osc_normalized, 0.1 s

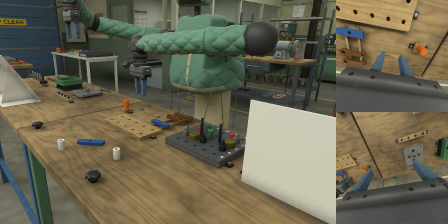R 738 -230 361, 0 0 -100, 0 -100 0, 110. L 597 172 122, 0 0 -100, -1 -100 0, 38. Base. Camera 1212 1095 382, -61 -73 -31, -77 64 1

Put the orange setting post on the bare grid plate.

[-0.004, 0.001, 0.002, 0.000, 0.000, 0.000, -1.00, 0.015, -0.148, -0.017, 0.004, 0.000, 0.018, 0.31, 0.000, 0.000, 0.000]
